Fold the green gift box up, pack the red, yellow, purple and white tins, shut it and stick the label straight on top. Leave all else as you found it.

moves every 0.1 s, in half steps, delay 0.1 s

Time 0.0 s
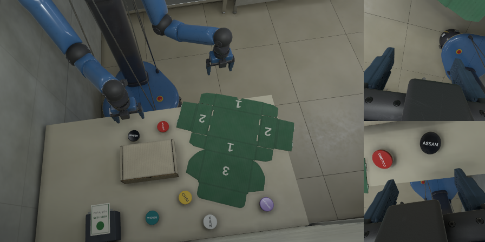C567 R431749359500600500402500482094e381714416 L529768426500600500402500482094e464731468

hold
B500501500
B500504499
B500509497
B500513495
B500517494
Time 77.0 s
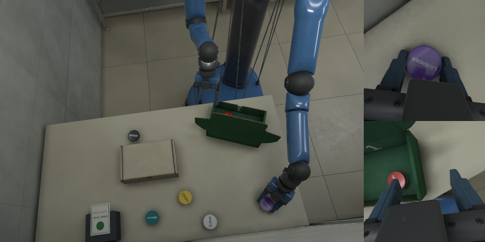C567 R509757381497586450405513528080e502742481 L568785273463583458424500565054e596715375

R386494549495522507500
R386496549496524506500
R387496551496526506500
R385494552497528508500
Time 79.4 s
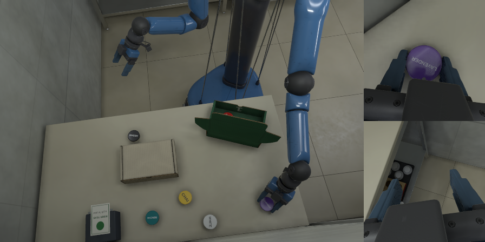C567 R412751424444575464445500584080e506741484 L569785273463583458424500565054e596715375

L500470500
L500438500497500499500
L501414497487496500500
L503400496474490502500
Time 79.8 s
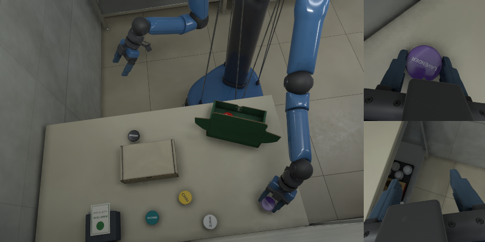C567 R412751423444575464445500584080e506741484 L569779273464583457424500565054e596717377

L520410517472484502500
L543432548477480502500
L565460573484474503500
L579488588493472504500
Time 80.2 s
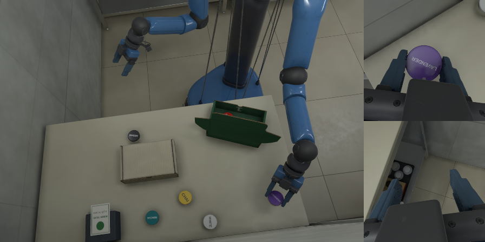C567 R412751423444575464445500584080e506741484 L574760278469573439417511555054e597729393

L582504596499470503500
L582508596502468504500
L575510599504468505500
L565508606506468504500
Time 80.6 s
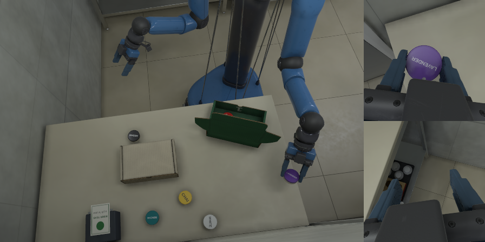C567 R412751424444574464445500584080e506741484 L591758298482570431406510534054e601739416

L552506615506470504500
L538506619506474504500
L519504622508478503500
L496502620509482505500
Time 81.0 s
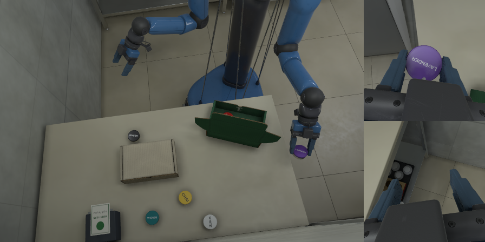C567 R412751424444575464445500584080e506741484 L603759323495573432401506513054e601742439

L457500599509494505500
L414498566508510503500
L386496536506518504500
L374496515504522505500
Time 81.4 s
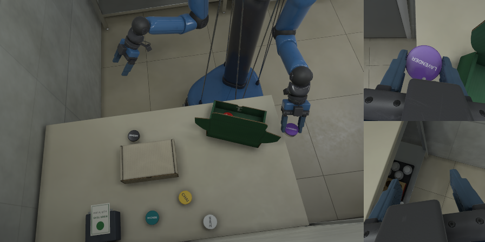C567 R412751424444574464445500584080e506741485 L594759345496577436400502509054e602740458

L370496508502522504500
L368494509502520504500
L383516511508516503500
L406552508516508497500
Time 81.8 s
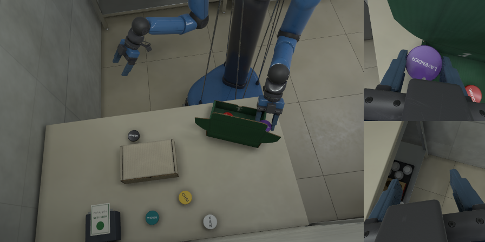C567 R412751423444575464445500584080e506741484 L566757348485578439403500523054e606741451

L441588507515502495500
L475610503
L496600502
L501570502
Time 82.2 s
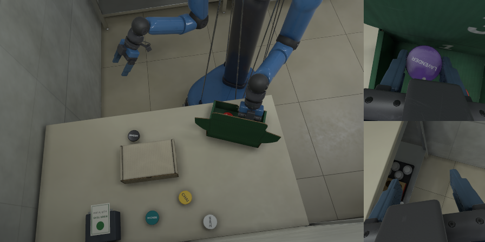C567 R412752423444575464445500584080e506741484 L552774349486583446403500526054e605741445

R501498502 L501538502
L501514502
hold
hold
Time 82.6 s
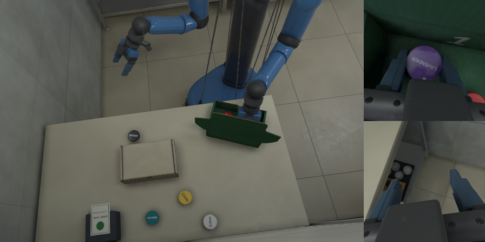C567 R412751424444574464445500584080e506741484 L553785349485583446404500526054e606741447

L500498500500502500512
hold
L500500500
hold
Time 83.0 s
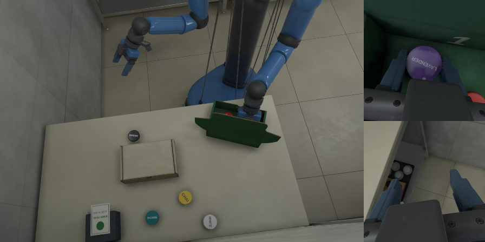C567 R412751424444575464445500584080e506741484 L553784349485583446404500527054e606741447

hold
hold
hold
L500474500
L500436500
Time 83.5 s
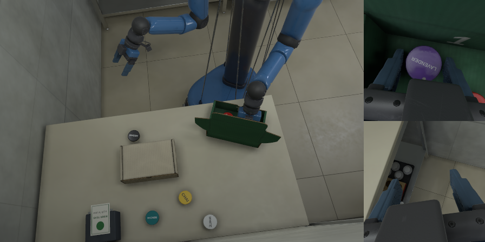C567 R412751424444575464445500584080e506741484 L553785349485583446404500527066e606741447

L501408502500502500500
L504392503499508503514
L532408516503510501500
L571442536509506496500
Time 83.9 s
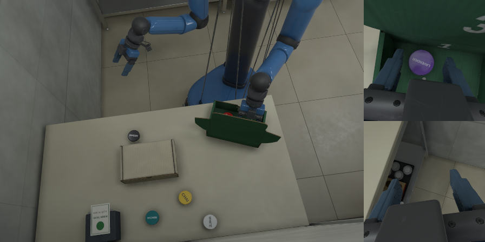C567 R412751424444575464445500584080e506741484 L553766349482582446405499530066e605741445

L598472550516500492500
L607490555522494491500
L580498541519494493500
L534502519509498496500
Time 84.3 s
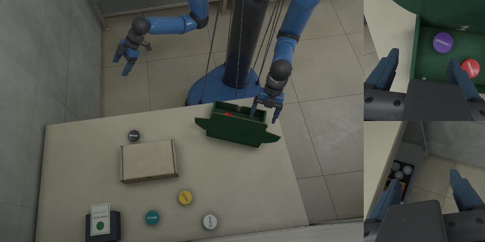C567 R412751424444574464445500584080e506741484 L572757359485589456405499531080e606741452

L506502504
hold
hold
hold
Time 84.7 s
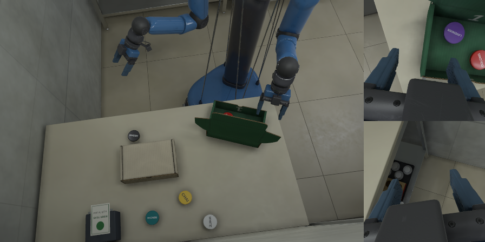C567 R412751424444575464445500584080e506741484 L576757362487591459405500530080e605740453

hold
hold
L502502499
hold
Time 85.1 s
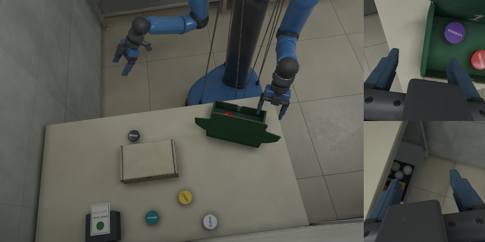C567 R412751424444574464445500584080e506741484 L576757362487591459405500530080e605740453

hold
hold
B500498503
B500496510
B501492520
